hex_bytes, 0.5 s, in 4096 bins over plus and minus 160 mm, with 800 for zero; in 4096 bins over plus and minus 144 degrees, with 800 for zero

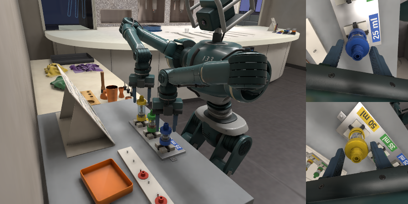R -41 409 941, 0 100 0, 100 0 -7, 54. L 63 442 747, 0 100 0, 100 0 3, 54. Base. Camera 548, 1 41 91, 100 -3 0

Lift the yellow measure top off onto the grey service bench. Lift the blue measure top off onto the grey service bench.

8067F47FE7FF803B8E840800802805802801B8E81B800800800
